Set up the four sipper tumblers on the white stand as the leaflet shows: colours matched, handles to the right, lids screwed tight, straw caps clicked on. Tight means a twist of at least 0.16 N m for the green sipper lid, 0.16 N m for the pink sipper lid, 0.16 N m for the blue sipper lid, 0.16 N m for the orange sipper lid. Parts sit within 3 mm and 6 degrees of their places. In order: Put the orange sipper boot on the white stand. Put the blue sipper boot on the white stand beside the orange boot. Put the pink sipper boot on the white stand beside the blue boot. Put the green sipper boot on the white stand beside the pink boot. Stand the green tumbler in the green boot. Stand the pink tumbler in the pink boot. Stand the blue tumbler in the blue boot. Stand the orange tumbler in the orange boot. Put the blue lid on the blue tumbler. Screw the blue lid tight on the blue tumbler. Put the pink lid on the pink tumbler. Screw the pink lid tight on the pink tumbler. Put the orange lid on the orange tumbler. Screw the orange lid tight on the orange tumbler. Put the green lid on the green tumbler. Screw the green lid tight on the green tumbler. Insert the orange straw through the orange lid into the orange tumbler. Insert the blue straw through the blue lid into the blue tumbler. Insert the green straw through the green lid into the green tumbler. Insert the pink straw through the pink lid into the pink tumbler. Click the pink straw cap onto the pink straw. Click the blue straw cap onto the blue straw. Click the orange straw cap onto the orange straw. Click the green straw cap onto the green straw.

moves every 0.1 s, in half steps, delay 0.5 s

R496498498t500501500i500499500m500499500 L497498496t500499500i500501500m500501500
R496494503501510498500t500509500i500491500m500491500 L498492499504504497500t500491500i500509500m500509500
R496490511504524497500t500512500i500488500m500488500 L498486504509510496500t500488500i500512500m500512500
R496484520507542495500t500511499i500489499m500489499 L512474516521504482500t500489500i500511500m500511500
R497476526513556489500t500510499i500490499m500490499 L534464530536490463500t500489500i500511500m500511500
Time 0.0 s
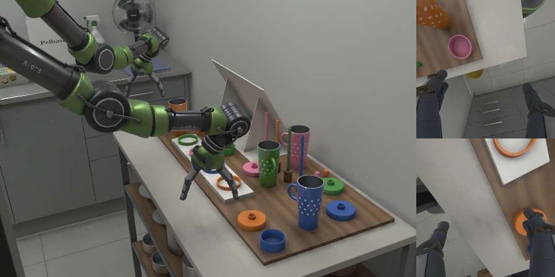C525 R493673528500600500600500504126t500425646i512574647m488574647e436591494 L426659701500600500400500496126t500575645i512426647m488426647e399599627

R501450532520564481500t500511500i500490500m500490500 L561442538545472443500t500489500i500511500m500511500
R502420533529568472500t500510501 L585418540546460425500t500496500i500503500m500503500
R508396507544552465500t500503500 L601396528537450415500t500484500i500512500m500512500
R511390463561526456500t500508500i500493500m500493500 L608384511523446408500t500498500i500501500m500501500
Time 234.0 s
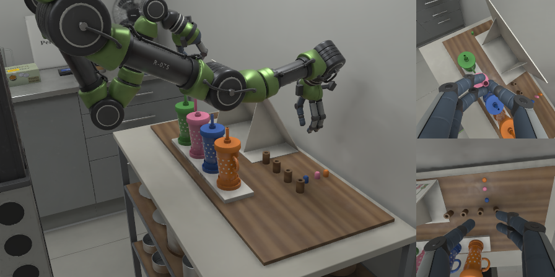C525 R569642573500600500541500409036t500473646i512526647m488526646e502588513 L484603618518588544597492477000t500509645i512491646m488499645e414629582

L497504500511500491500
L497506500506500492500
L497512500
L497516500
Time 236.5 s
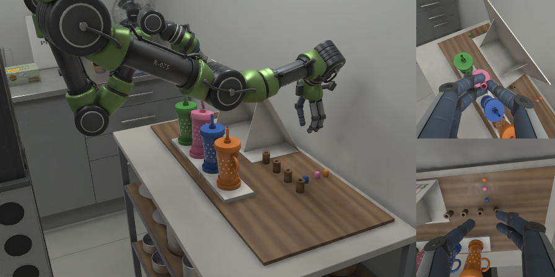C525 R569642573500600500541500409036t500473646i512526647m488526646e502588513 L484609618523584549596488476000t500508645i512491646m488497645e403631578

L497496497493500501500m500503499
L497496497494500502500
L497494497496500501500
L497492497
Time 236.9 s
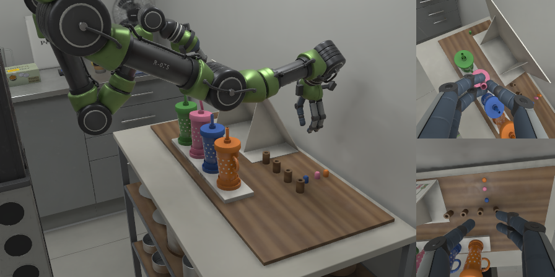C525 R569642573500600500541500409036t500473646i512526647m488526646e502588513 L483608617522586546597488477000t500508645i512491646m488497645e405631579

L499490498
L497486500
L498484501
L500482503
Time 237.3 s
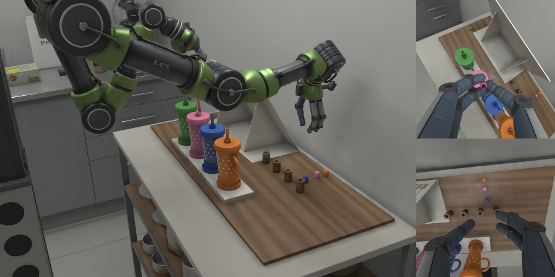C525 R569642573500600500541500409036t500473646i512526647m488526646e502588513 L483607617521588542597489477000t500507644i512491646m488498645e407630580

L501482504
L502484506
L501488504
hold
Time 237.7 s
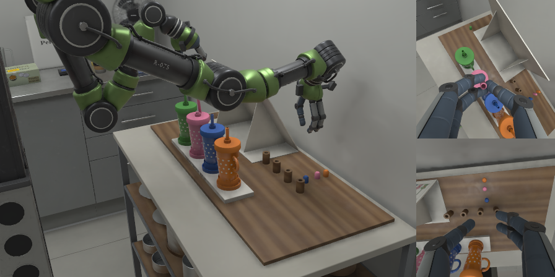C525 R569642573500600500541500409036t500473646i512526647m488526646e502588513 L483606617520589541597488477000t500507644i512491646m488498645e409630581

hold
hold
L499498498497500503500
L500498500494500505500
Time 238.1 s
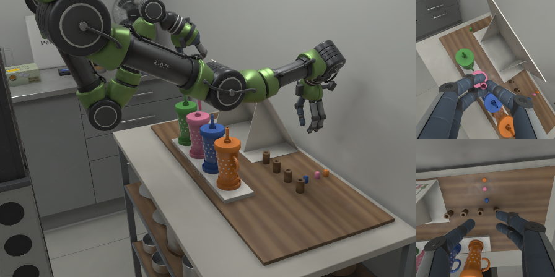C525 R569642573500600500541500409036t500473646i512526647m488526646e502588513 L484604618520589541597488477000t500507644i512491646m488498645e412629582

L501500502488500507500
L503500503482500510500
L503500503482500510500
L501498502486500509500
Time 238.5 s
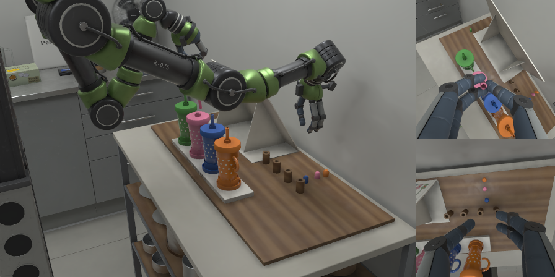C525 R569642573500600500541500409036t500473646i512526647m488526646e502588513 L484603618520589541597489477000t500507644i512491646m488498645e413629583

hold
hold
hold
hold
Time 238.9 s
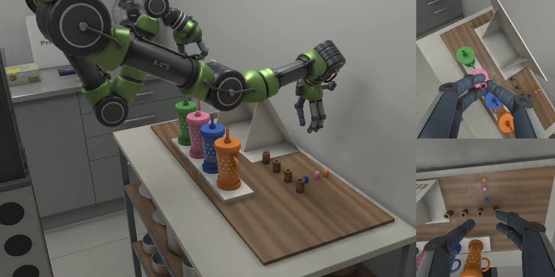C525 R569642573500600500541500409036t500473646i512526647m488526646e502588513 L484603618516592535597491478000t500507644i512491646m488498645e416627585

hold
hold
hold
L499502498498500501500
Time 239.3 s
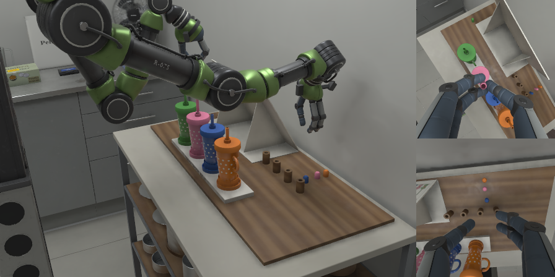C525 R569642573500600500541500409036t500473646i512526647m488526646e502588513 L485603618513594530597493478000t500507644i512491646m488498645e420626587

L499506498
L499512498
L496516498
L496520498
L496522498
L499534498
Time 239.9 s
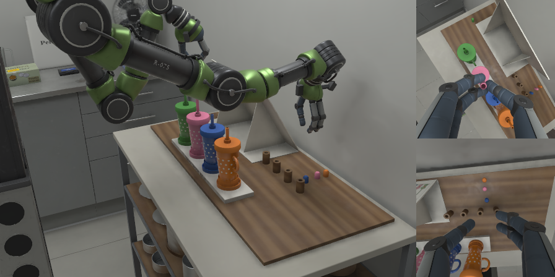C525 R569642573500600500541500409036t500473646i512526647m488526646e502588513 L485603618513594530597493478000t500507644i512491646m488498645e420626587

L499550498
L499572498
L497592497
L497602497
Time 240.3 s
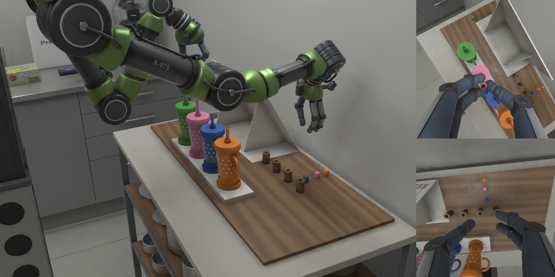C525 R569642573500600500541500409036t500473646i512526647m488526646e502588513 L485606618513595530597494478000t500507644i512491646m488498645e418627586

L497604497
L496594498
L497582500
L497566500
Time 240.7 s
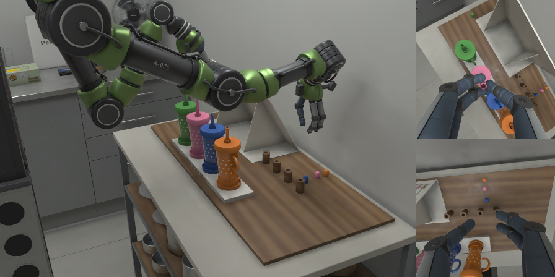C525 R569642573500600500541500409036t500473646i512526647m488526646e502588513 L485614618513595530597494478000t500507644i512491646m488498645e411629583

L499554498
L499540498
L497528497
hold
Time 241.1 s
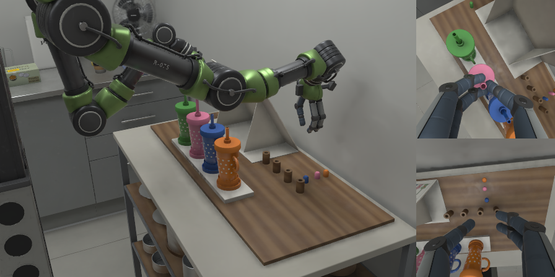C525 R569642573500600500541500409036t500473646i512526647m488526646e502588513 L485631618512595529597494478000t500507644i512491646m488498645e398632578

hold
L499500498
hold
hold
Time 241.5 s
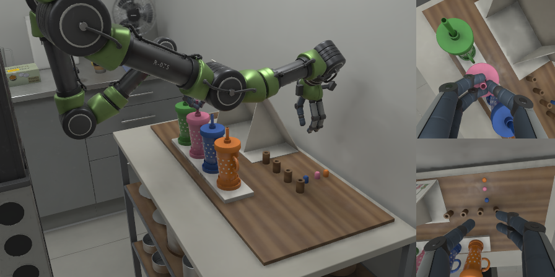C525 R569642573500600500541500409036t500473646i512526647m488526646e502588513 L485641618513595530597494478000t500507644i512491646m488498645e392633575

hold
R504496502500510500500 L499500498499498498500m500501500
R511496507500524500500 L499500498499496498500t500501500i500500499m500495501
R523494512500546500500 L497500500500496500500t500510501i500492500m500486502
R535494518500568500500 Lt500516501i500487500m500481501
R543494521502582499500 Lt500514501i500487501m500480502
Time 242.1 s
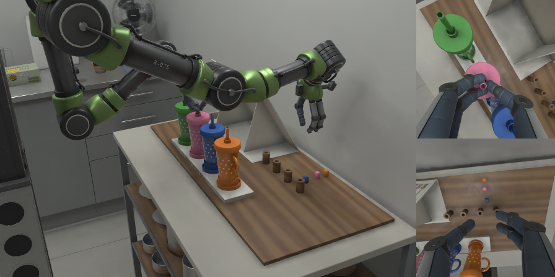C525 R569642573500600500541500409036t500473646i512526647m488526646e502588513 L485643618513595530597494478000t500507644i512491646m488498645e391633575

R543496524502584499500 Li500490500m500483501
R535500520502570499500 Li500495500m500491501
R524502514502550499500 L499496498i500499500m500498500
R511502507500530497500 L499482498i500501500m500502500
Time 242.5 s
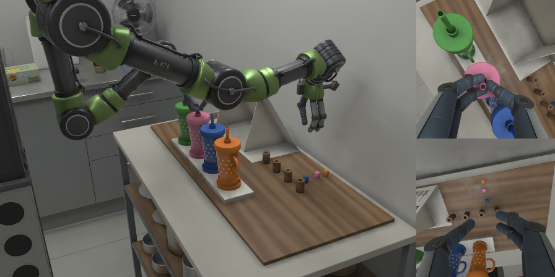C525 R571642574499600500530500405036t500473646i512526647m488526646e502587513 L485643618513595529598493480001t500510645i512489646m488495645e391633574

R504500502 L499460498
L498422501
L497392513498500501500
L495388548497500505500
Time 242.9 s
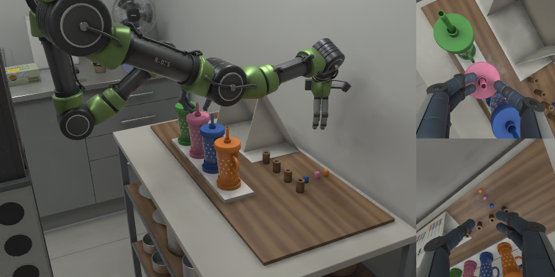C525 R579641578499600500485500401036t500473646i512526647m488526646e502585515 L485643618512595530598494480031t500523646i512476646m488475646e391633574

L491404590495500512500
L486438628493500514500
L481468650492500512500
L473492659
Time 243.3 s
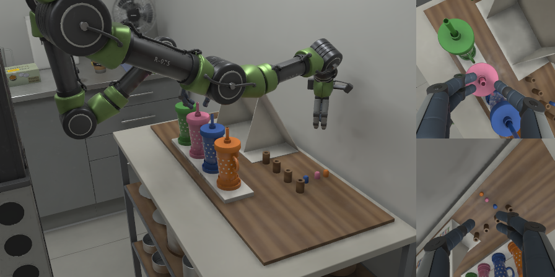C525 R580642579500600500472500404036t500473646i512526647m488526646e502585516 L485637619512595530598493480030t500524646i512476646m488477646e394633576

L469502660497502503500
L468508659500502497500
L468508656504502492500
L468506650507502489500
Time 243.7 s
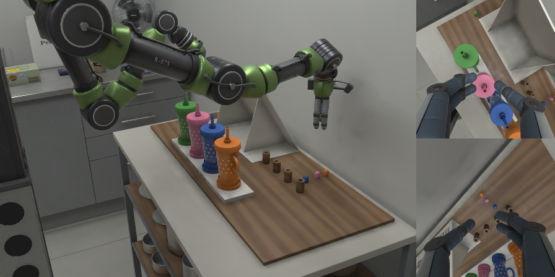C525 R581642579500600500472500404036t500473646i512526647m488526646e502585516 L484621630508596527598497480030t500524646i512476646m488477646e410629587

L469504639510502490500
L475502611510500490500
L481502578
L489500543505500496500
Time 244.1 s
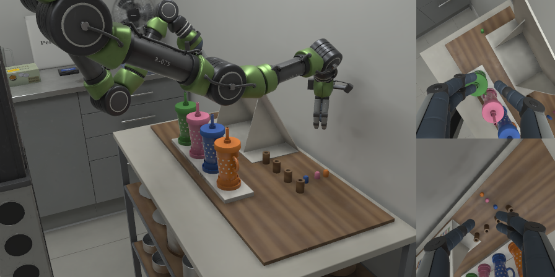C525 R580642579500600500472500404036t500473646i512526647m488526646e502586516 L480621657506597524598500479030t500524646i512476646m488477646e414624601

hold
hold
hold
L499498496
